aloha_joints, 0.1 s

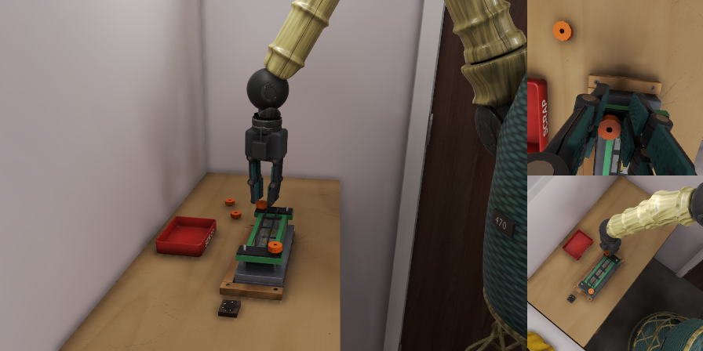R joints 157 8 -4 127 -11 -28 116, 576 -284 983, 1 0 -100, -93 38 -1, 24. Torso joints 609. Camera 631 663 1364, -5 -94 -34, -100 5 1
[2.736, 0.135, -0.064, 2.224, -0.198, -0.497, 2.021, 0.22, 0.609]

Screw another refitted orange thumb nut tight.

[2.736, 0.092, -0.083, 2.228, -0.102, -0.499, 2.159, 0.15, 0.609]
